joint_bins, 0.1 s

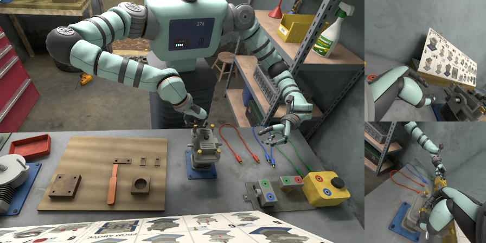R joints 88 63 -87 117 95 -44 20, 443 -81 161, 0 -2 -100, 41 91 -2, 2, tips 14 28 90, 15 48 92, 6 37 53. L joints 33 43 -24 85 131 -50 23, 542 136 157, -20 -95 -26, -98 21 0, 12, tips 13 -22 104, 13 -56 105, 5 -37 62. Torso joints 261. Base. Camera 871 -293 678, -65 24 -72, 29 96 6

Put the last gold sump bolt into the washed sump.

129 124 129 138 102 99 202 1 128 128 128 128 128 128 128 128 128 128 128 128 128 128 128 128 38 128 128 128 128 128 128 128 128 128 128 128 128 128
